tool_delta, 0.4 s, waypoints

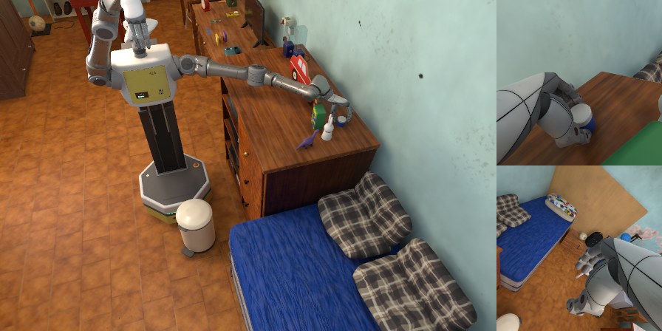R -380 628 1152, 0 100 0, 29 0 -96, 59, tips 12 13 134, 25 88 136, 6 89 135, -11 89 131. L 500 1194 1352, 17 93 -31, -97 22 10, 43, tips 13 -19 134, 25 -78 135, 6 -78 135, -11 -79 131. Camera 2315, 0 76 65, 100 0 0

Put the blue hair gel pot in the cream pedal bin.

R500500500500500500501t500500500i500500500m500500500r500500500 L500500500500500500483t501492499i500505499m500503499r500508500
